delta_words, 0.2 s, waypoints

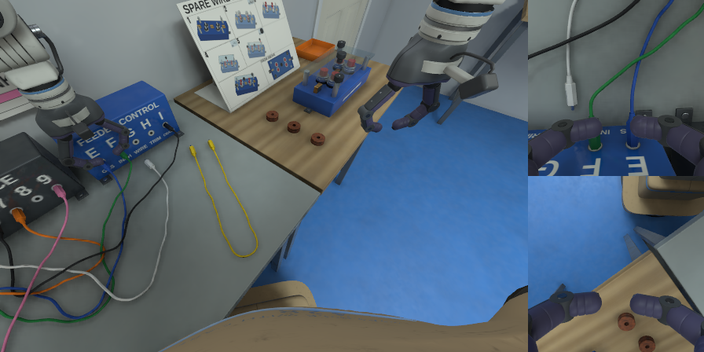R 218 240 281, 0 100 0, -98 0 -18, 22, tips 0 -20 129, 0 19 130. L -344 338 299, 0 100 -1, -65 -1 -76, 22, tips 0 20 130, 0 -19 131. Base. Camera 415, 0 80 60, 100 0 0

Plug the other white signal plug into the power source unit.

R right 0 tipaway 0 open 1t500500500i500500500 L right 42 down 26 away 44 cw 1 close 1t500500500i500499500 B500500500
